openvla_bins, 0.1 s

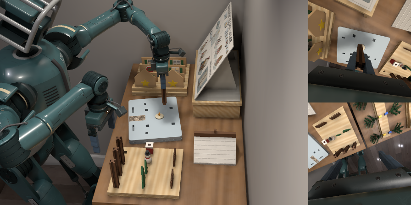R -159 110 1382, 6 80 60, -31 59 -75, 110. L 38 -78 1799, 6 80 60, 3 60 -80, 19. Base. Camera 1202, -6 -80 -60

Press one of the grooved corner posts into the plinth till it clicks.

128 128 128 128 128 128 255 135 129 139 128 128 128 0 128 128 128
